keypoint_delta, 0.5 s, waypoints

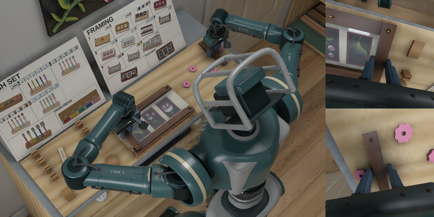R 270 1564 1335, 0 100 -1, -76 -1 -65, 35. L -89 1520 895, 0 100 0, -74 0 -67, 25. Base. Camera 1588, 3 83 55, 100 -3 0

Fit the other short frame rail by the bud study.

R500500500483499486517500514 L501500499507499511489499494 B500500500
